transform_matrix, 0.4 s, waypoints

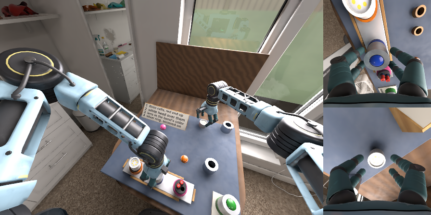R 609 -190 68, 0 0 -100, 82 57 0, 57, tips 19 -36 131, 19 37 131, -19 37 131, -19 -37 131. L 282 51 86, 0 0 -100, 86 -50 0, 53, tips 18 35 131, 19 -34 131, -19 -35 131, -19 35 131. Base. Camera 136 10 596, 71 9 -69, 13 -99 0
right matrix: -0.572 0.821 0.000 0.609 0.821 0.572 -0.001 -0.190 -0.001 0.000 -1.000 0.068; gripper: 0.057; thumb: 0.019 -0.036 0.131; index: 0.019 0.037 0.131; middle: -0.019 0.037 0.131; ring: -0.019 -0.037 0.131
left matrix: 0.503 0.864 0.003 0.282 0.864 -0.503 -0.005 0.051 -0.003 0.005 -1.000 0.086; gripper: 0.053; thumb: 0.018 0.035 0.131; index: 0.019 -0.034 0.131; middle: -0.019 -0.035 0.131; ring: -0.019 0.035 0.131
base: 0.000 0.000 0.000

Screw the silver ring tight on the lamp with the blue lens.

right matrix: -0.579 0.815 0.004 0.609 0.815 0.579 0.001 -0.190 -0.002 0.004 -1.000 0.068; thumb: 0.019 -0.037 0.130; ring: -0.019 -0.035 0.130
left matrix: -0.552 0.834 0.004 0.281 0.834 0.552 0.001 0.051 -0.002 0.004 -1.000 0.086; gripper: 0.054; thumb: 0.019 0.036 0.131; index: 0.019 -0.035 0.131; ring: -0.019 0.034 0.131
base: 0.001 0.000 0.000
